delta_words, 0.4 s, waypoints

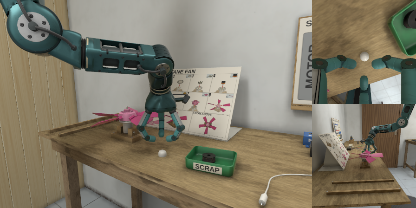R 10 205 574, -1 100 0, -6 0 -100, 37, tips 0 -26 136, 23 13 136, -24 14 137. Base. Camera 1035, 0 16 99, 100 3 0

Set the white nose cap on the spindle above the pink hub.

R right 2 down 29 cw 1 tipright 1 open 1t500500500i500500500m500500500 B500500500
